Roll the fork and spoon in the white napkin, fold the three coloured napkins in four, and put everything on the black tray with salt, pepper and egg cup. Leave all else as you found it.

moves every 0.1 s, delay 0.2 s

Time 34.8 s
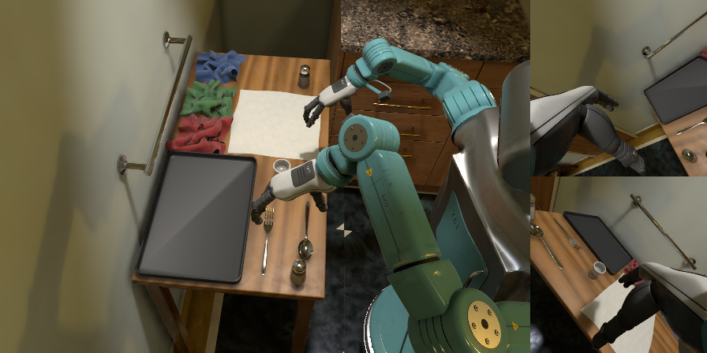C553 R545734471500600500401500488096t515488623i521606624m504606625e627723496 L512677363500600500599500512096t515512623i521394624m504394625e561649300

hold
R499501498t500503501i500498501m500499500
R496501496500501500500t500507502i500496501m500497500
R492503492500503500500t500505501i500496501m500495500
R487505487500504500500i500496500m500495500
R483506482500505500500t500504500i500495500m500495500
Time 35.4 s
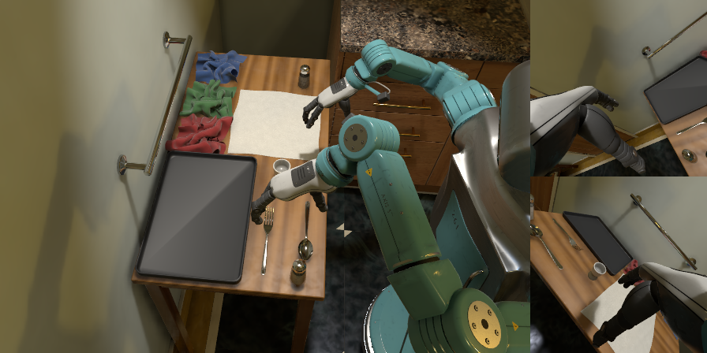C553 R544735470500600500401500489096t515492624i521602625m504604625e626723496 L512677363500600500599500512096t515512623i521394624m504394625e561649299

R480507479500506500500t500505500i500495500m500495500
R478508477500506500500t500510500i500491500m500490500
R477508476499506501500t500504500i500494500m500489500
R479507476499506501500t500507500i500491500m500488500
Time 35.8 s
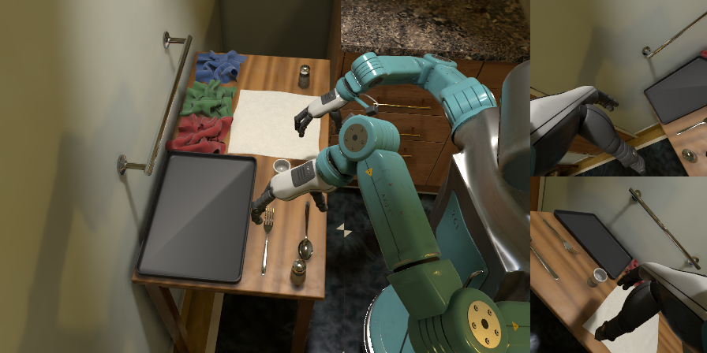C553 R536738463501600500400501497084t515498625i521596625m504598625e618718500 L512677363500600500599500512096t515512623i521394624m504394625e561649300

R480507476500506501500t500509500i500495500m500495500
R483506479500505500500t500511500i500491500m500495500e465458507
R489505484499504500500t500510500i500495500m500495500e475478501
R493505486499502501500t500503500i500495500e482510493
